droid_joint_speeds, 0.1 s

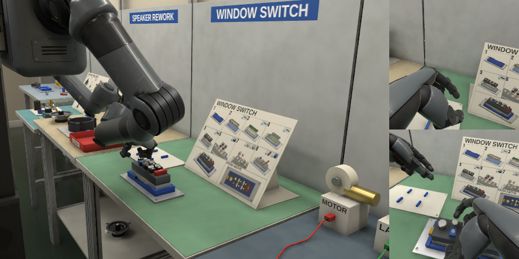R joints 23 41 -92 114 -22 -60 128, 339 43 105, 0 48 -88, 99 -12 -7, 35, tips 17 14 109, 28 86 112, 6 44 75, -13 40 67. L joints 16 70 -74 117 -37 -42 165, 463 150 172, 35 -61 -71, -87 -50 0, 12, tips 17 -27 123, 25 -66 125, 6 -44 75, -13 -41 66. Torso joints 886. Base. Camera -178 -1046 521, 55 79 -26, 82 -57 2

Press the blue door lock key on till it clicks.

[0.04, 0.43, 0.01, 0.46, -0.10, 0.49, -0.16, 0.66, 0.000, 0.000, 0.000, 0.000, 0.000, 0.000, 0.000, 0.000, 0.000, 0.000, 0.000, 0.000, 0.00, 0.00, 0.00, 0.00, 0.00, 0.00, 0.00, 0.88, 0.000, 0.000, 0.000, 0.000, 0.000, 0.000, 0.000, 0.000, 0.000, 0.000, 0.000, 0.000, 0.001, 0.000, 0.000, 0.00]
